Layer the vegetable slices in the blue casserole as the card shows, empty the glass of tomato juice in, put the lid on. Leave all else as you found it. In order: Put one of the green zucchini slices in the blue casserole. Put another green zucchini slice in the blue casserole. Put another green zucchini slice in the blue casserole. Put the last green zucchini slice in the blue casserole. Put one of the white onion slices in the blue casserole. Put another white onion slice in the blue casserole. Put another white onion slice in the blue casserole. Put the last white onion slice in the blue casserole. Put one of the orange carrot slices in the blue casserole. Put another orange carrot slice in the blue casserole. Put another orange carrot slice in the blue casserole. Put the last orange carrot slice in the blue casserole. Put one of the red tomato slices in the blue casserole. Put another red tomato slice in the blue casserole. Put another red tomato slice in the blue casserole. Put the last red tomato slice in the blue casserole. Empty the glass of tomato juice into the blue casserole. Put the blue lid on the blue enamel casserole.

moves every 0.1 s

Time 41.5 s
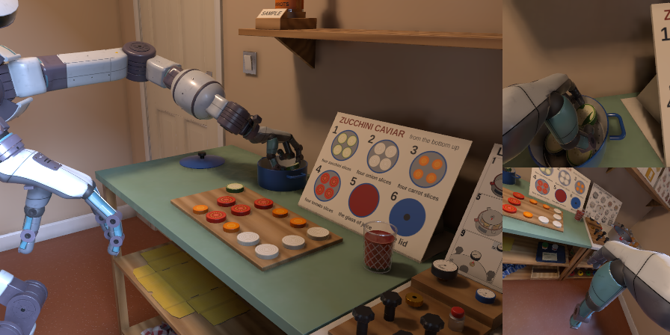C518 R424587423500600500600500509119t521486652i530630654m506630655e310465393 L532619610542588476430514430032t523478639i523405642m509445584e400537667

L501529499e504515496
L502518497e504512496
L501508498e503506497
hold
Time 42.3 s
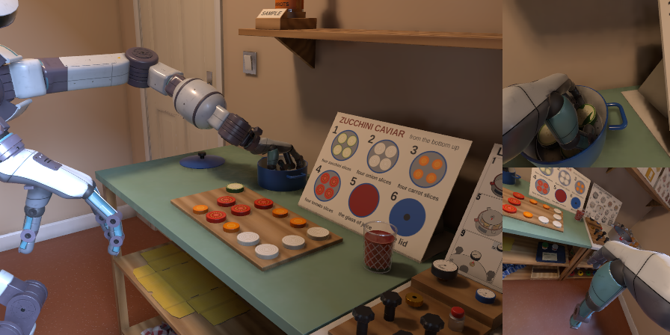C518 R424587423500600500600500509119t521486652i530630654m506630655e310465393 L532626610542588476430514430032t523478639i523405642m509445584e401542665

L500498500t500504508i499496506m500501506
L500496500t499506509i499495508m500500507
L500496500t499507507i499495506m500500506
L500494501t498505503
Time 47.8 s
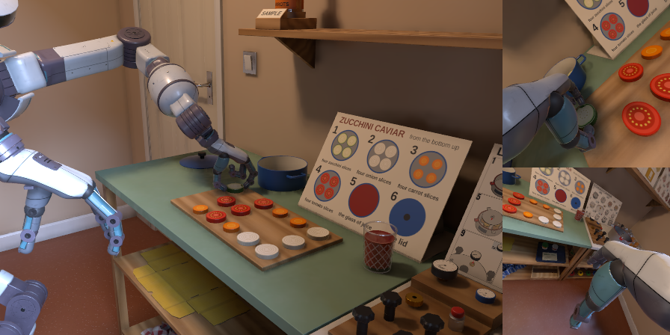C518 R424587423500600500600500509119t521486652i530630654m506630655e310465393 L486629593502600500405502468032t523478640i523406642m509445580e396525669

Lt500499500i500501499m500500502
L500499500m500501502
L500496500m500501503
L501492500e499492499
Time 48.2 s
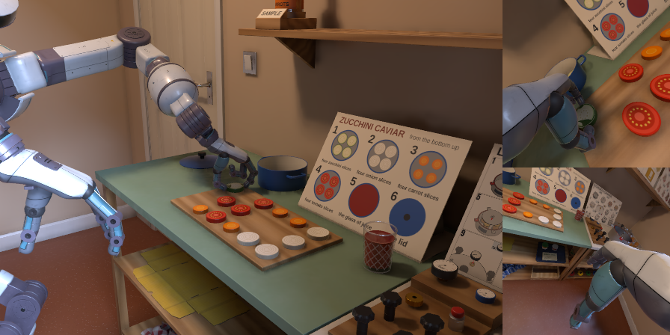C518 R424587423500600500600500509119t521486652i530630654m506630655e310465393 L486628593501600500405501468033t522478640i523405641m509446583e396525669

L500488500t501498499
L500485500
L501482501m500500501
L504478503502502500500
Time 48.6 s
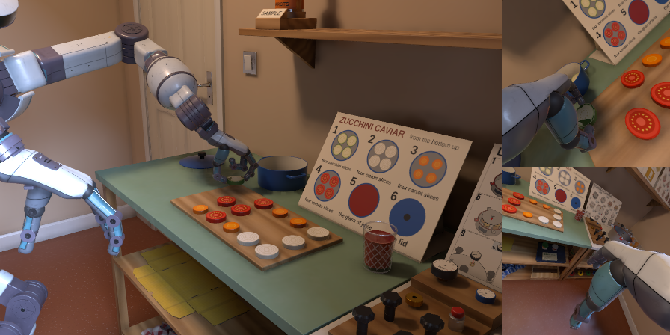C518 R424587423500600500600500509119t521486652i530630654m506630655e310465393 L486621593502600501405502469033t523478640i523405641m509446584e395521669

L508474505504506499500e494486502
L516470509506510498500e492492506
L522470514508514497500e491499509
L525474518509516496500e493498506
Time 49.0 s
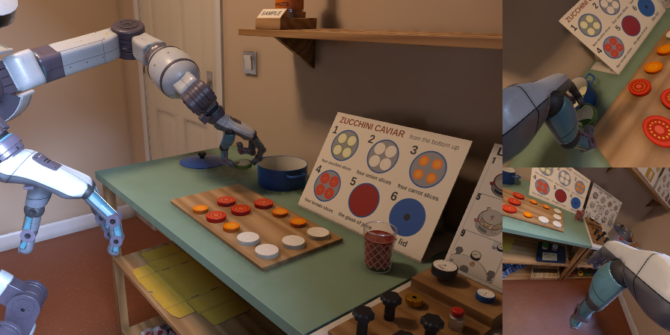C518 R424587422500600500600500509119t521486652i530630654m506630655e310465393 L494609598506599510401507485033t523478640i523405641m509446584e392518671

L527479519510516496500e494494504
L529484520510517496500e497492500
L532488520510517496500
L533494522510516496500
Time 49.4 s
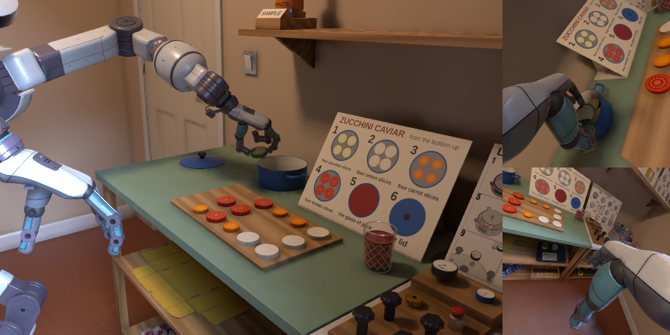C518 R424587422500600500600500509119t521486652i530630654m506630655e310465393 L507602607515596522401513511033t523478640i523405641m509446584e390515672

L534498523509516496500e501515504
L534501525509516496500
L534503526509516496500
L533505523509516495500
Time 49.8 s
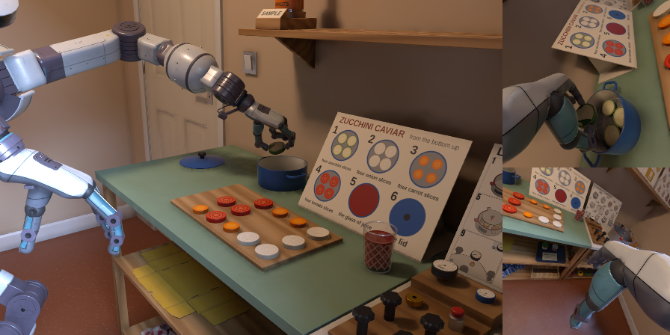C518 R424587423500600500600500509119t521486652i530630654m506630655e310465393 L522602618526592531408514536033t523478640i523405641m509446584e392520672

L530508521509516495500e506504495
L521513516507512497500
L513515510504507498500
L506513504502503499500
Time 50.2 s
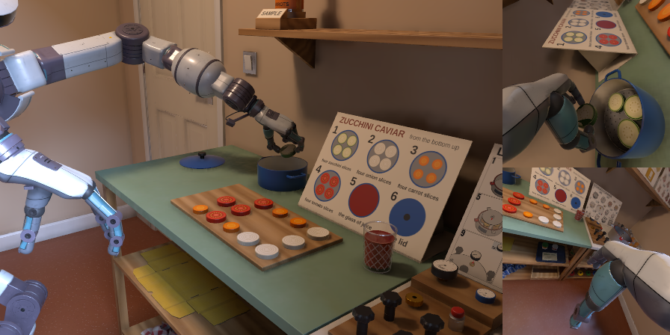C518 R424587422500600500600500509119t521486652i530630654m506630655e310465393 L530607624534588534415513551033t523478640i523405641m509446584e395522669

L502506502
L500501500
hold
hold
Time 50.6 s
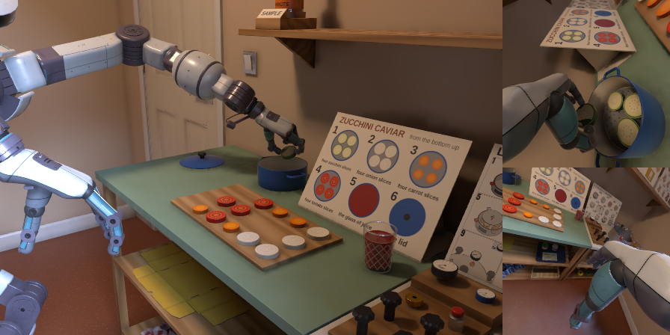C518 R424587423500600500600500509119t521486652i530630654m506630655e310465393 L531608624534587534415513551033t523478640i523405641m509446584e395523669

hold
L500512499
L499525499
L499535499e504521500
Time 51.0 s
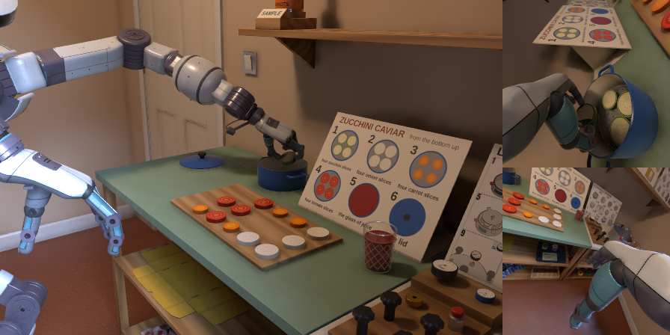C518 R424587422500600500600500509119t521486652i530630654m506630655e310465393 L530615623534588534415513551033t523478640i523405641m509446584e396526669

L500535500499501499500e504522500
L501528501e504517499
L501518503
L501508502
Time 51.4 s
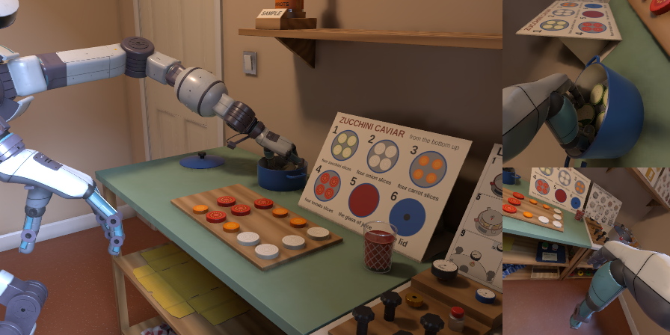C518 R424587423500600500600500509119t521486652i530630654m506630655e310465394 L531626624535588533416514552033t523478640i523405641m509446584e398533669

L500503501
hold
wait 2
L500499500t500499501i500501500m500500501
L500498500t499502505i499498504m500500504
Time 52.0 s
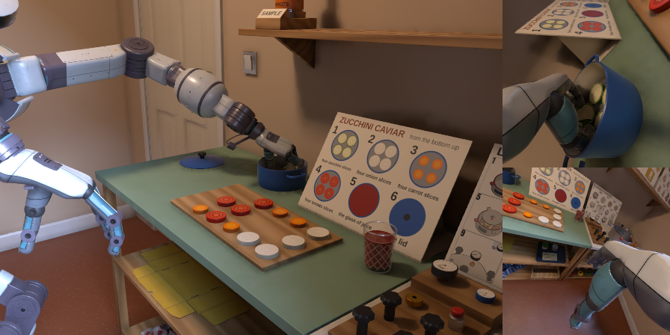C518 R424587423500600500600500509119t521486652i530630654m506630655e310465394 L531626624535588533416514552033t523479640i523405642m509446585e398534669

L500496500t499505509i499495508m500500507
L500495500t498505507i499497506m500500507
L500494500i499496504
L499493499t499503502m500500502
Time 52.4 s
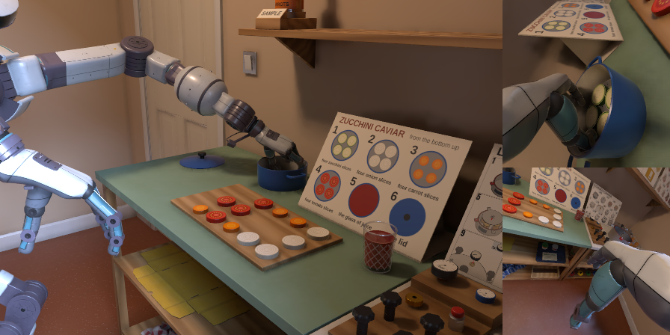C518 R424587423500600500600500509119t521486652i530630654m506630655e310465394 L531623624535587533416514552042t521484648i522399650m509446592e397533669

L499488498t500501500
L499483498
L499476498t500501500
L499471497e497479499
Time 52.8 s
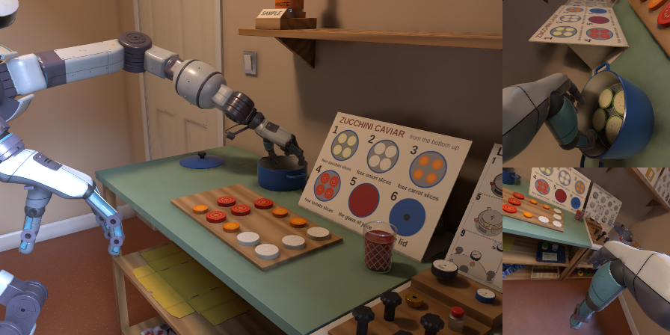C518 R424587423500600500600500509119t521486652i530630654m506630655e310465394 L530615623535587533416515552043t521485649i521398650m509446593e396529670

L498465486499499501500
L496464472497497503500
L494476458496497504500e509485486
L493488450496497504500e513489482
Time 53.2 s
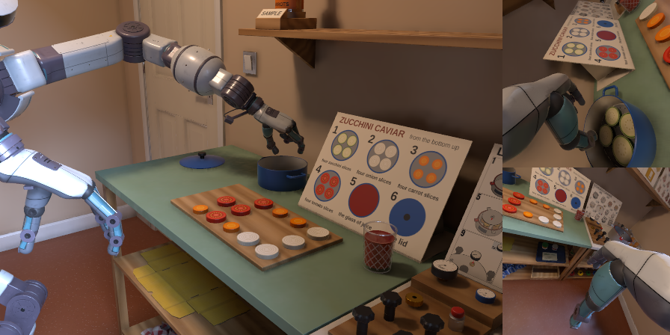C518 R424587422500600500600500509119t521486652i530630654m506630655e310465393 L528603610531590530413514548044t521486649i521398650m509446593e397520667

L492498445496497504500e516494479
L492498446495496503500e516496479
L491500445495496503500e516497478
L492499445495497503500e517498476
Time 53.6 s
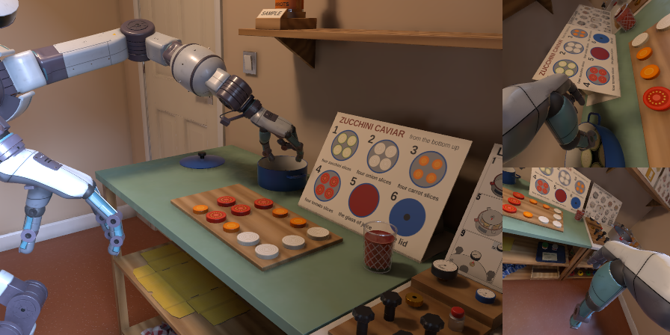C518 R424587423500600500600500509119t521486652i530630654m506630655e310465393 L524603587525593526410513542044t521486649i521398650m509446593e404518657

L492500445496497504500e518498473
L491500446496497504500e517498473
L492499446495497503500e517499472
L491500446495496503500e516501472
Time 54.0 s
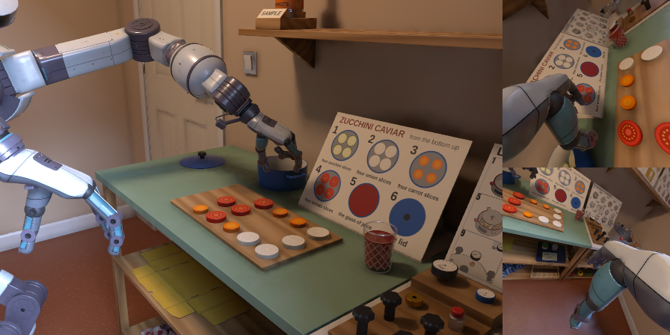C518 R424587422500600500600500509119t521486652i530630654m506630655e310465393 L520603563519596520408511537044t521486649i521398650m509446593e411517646

L491499445495497504500e517502469
L492499446495497504500e515500469
L492499446495497503500e515502468
L491500446496497503500e514501466
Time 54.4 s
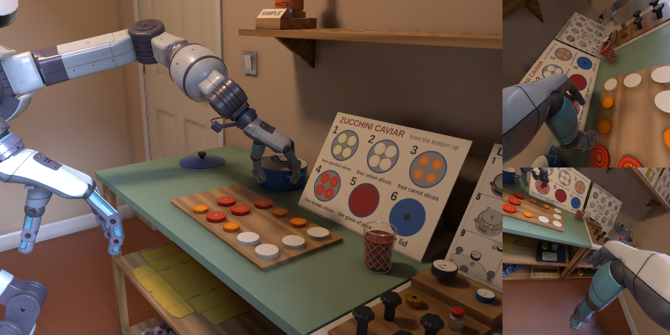C518 R424587423500600500600500509119t521486652i530630654m506630655e310465393 L516603540513598514406508532044t521486649i521398650m509446593e418518633

L491500446496497503500e514502464
L492499445495497503500e513504464
L492500446495496503500e512505463
L492501446495496503500e511506462
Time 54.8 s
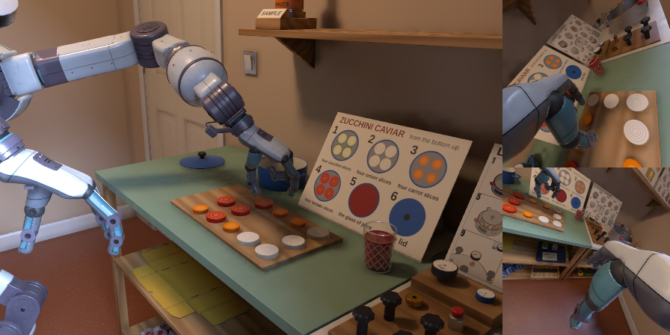C518 R424587423500600500600500509119t521486652i530630654m506630655e310465393 L512603517508599508404505526044t521486649i521398650m509446593e423519617

L492504446495497503500e510507461
L491509447495497503500e509511462
L492519453495497503500e508517465
L494528462496497503500e507521469
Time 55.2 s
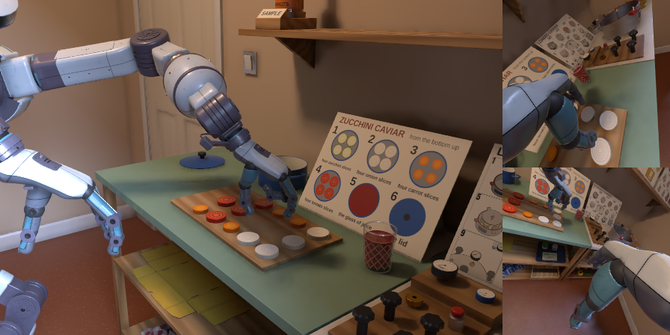C518 R424587422500600500600500509119t521486652i530630654m506630655e310465394 L508608495502600502402502522044t521486649i521398650m509446593e427524601

L497531477497498502500e505519479
L499525490e503515490
L500515498
L499505500
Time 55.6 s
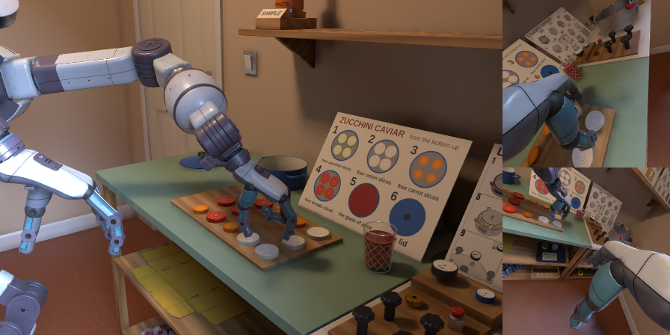C518 R425587423500600500600500509119t521486652i530630654m506630655e310465394 L508617491501600500402501520044t521486649i521398650m509446593e428531595

L499501500
hold
hold
hold
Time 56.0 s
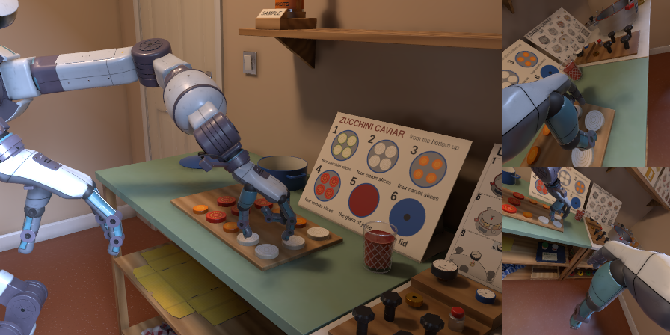C518 R424587422500600500600500509119t521486652i530630654m506630655e310465394 L508618491501600500402501520044t521486649i521398650m509446593e428531595

L501508499t500499499i500501499
L502516498
L501520498t500499499
L501516499
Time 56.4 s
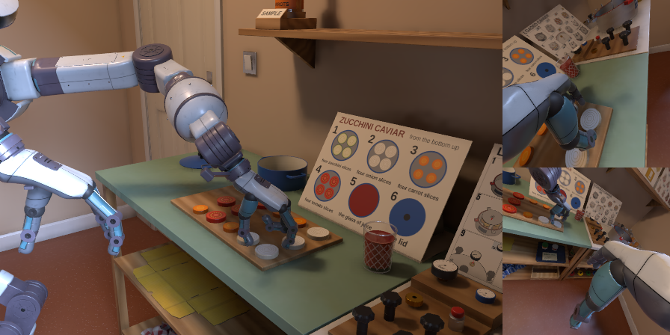C518 R424587423500600500600500509119t521486652i530630654m506630655e310465394 L508624490501600500402501520042t521485648i521399649m509446593e429535594

L500512500
L500508500e500502498
L500505500
L500503500
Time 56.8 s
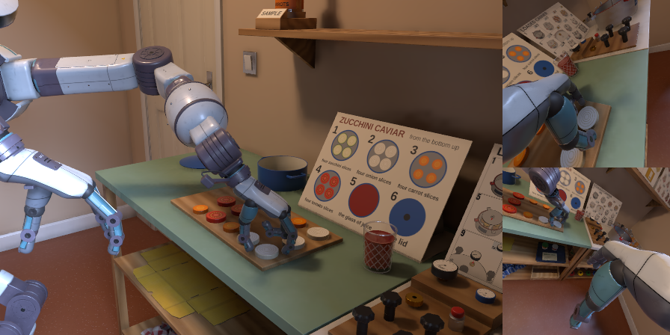C518 R424587423500600500600500509119t521486652i530630654m506630655e310465394 L508626490501600500402501520042t521485648i521399649m509446593e429536593

hold
hold
L500507500t501499497i501502497
L499510500499500499500t502495491i502505492
L499510501i502505492
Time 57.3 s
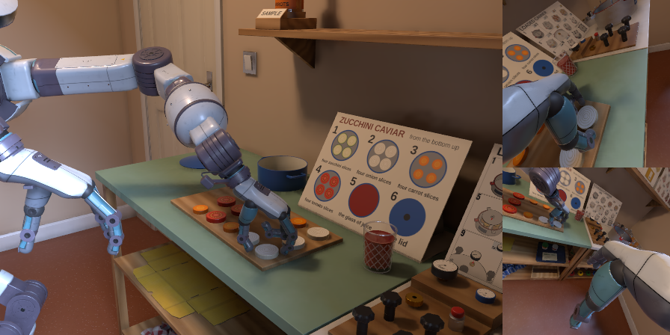C518 R424586423500600500600500509119t521486652i530630654m506630655e310465393 L508627490501600500402501520038t521483644i522402645m509446593e429537593

Lt501498500i500501500
Lt501495499i500505499m500500497
Lt501494499i501506498m500501496
Lt501491497i501509496
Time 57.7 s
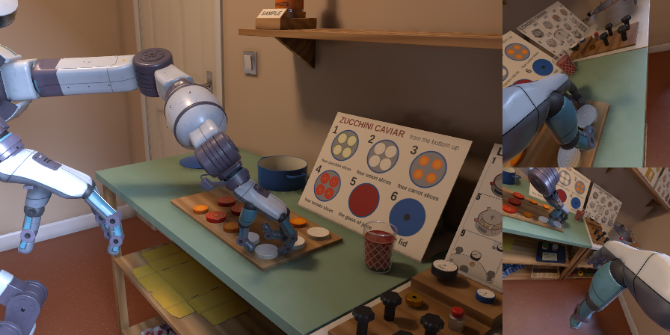C518 R424587423500600500600500509119t521486652i530630654m506630655e310465393 L508629490501600499402501520031t523478640i523407642m509446590e429538594

Lt501492498i501507497m500500496
Lt501494499i501505499m500500496
Lt501496499i501503499m500500496
Lt500498499i500501499m500500496
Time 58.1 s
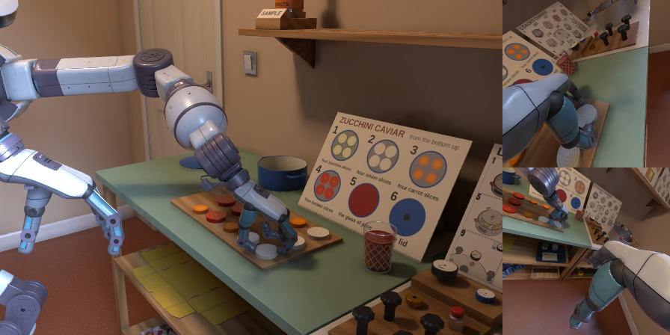C518 R424587423500600500600500509119t521486652i530630654m506630655e310465393 L508629490502600499402502520028t523476639i524409640m509446585e429538594

Lm500500496
Li500501499m500500496
Lt501498499m500499498
Lt501499499
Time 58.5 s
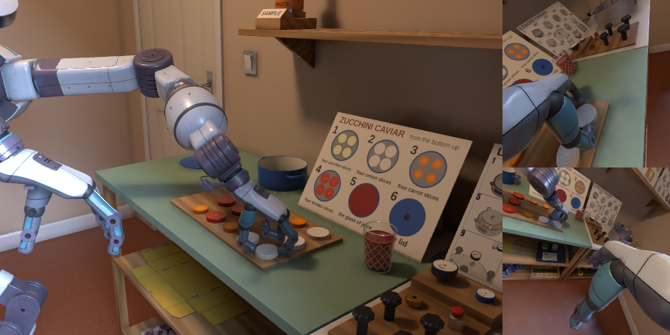C518 R424587423500600500600500509119t521486652i530630654m506630655e310465393 L508629490502600499402502520030t523476638i524407640m509446581e429538594

L500499500
L500496500i500501499m500499501
L500491500m500500502
L500487500
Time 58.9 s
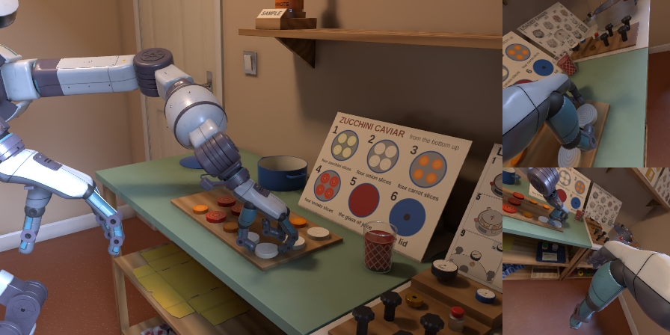C518 R424587423500600500600500509119t521486652i530630654m506630655e310465393 L508627490502600499402502520031t524477638i524407639m509445582e429537594

L500485500e500490499
L500483500m500500501e499486500
L501478504501498500500
L501474511502496500500
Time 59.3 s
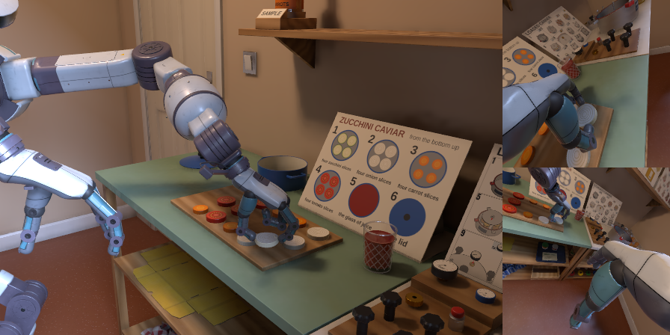C518 R424587422500600500600500509119t521486652i530630654m506630655e310465394 L508620491502600500402502519031t524477638i524407639m509445583e428532595

L502466523504492501500
L502464534505488502500m500500501e495472511
L503467543506485501500e494472514
L503476548506485501500e494477516
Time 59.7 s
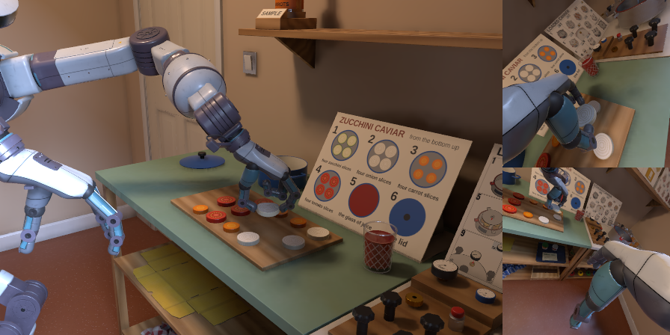C518 R424587423500600500600500509119t521486652i530630654m506630655e310465393 L509606504501600506400500503031t524477638i524407639m509445584e426522600

L504486553507485502500e494482517
L504493555507485502500e495488517
L504498556507485502500e495491517
L504500556507485502500e495495518
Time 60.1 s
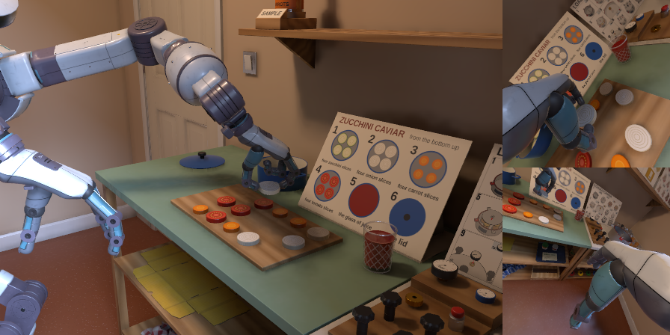C518 R424587423500600500600500509119t521486652i530630654m506630655e310465393 L510602524497599513401499484031t524477638i524407639m509445584e424516609

L504500556507485502500e495494516
L504501556507485502500e495495515
L505501556507486501500e496497514
L505502557507486501500e496498514
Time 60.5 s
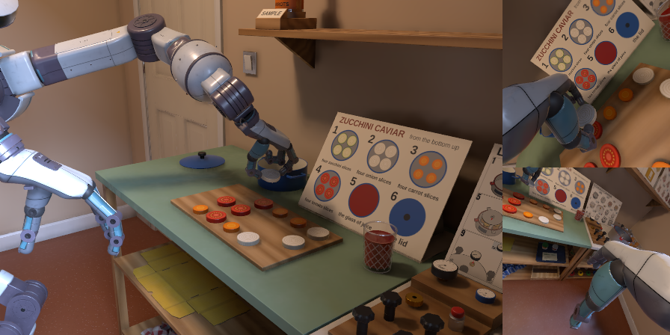C518 R424587423500600500600500509119t521486652i530630654m506630655e310465394 L512602551491597521408500461031t524477638i524407639m509445584e422514616

L505501557506485502500e496498513
L504501556506485502500e496500513
L504501556507485501500e496502513
L505501556507486501500e498503510
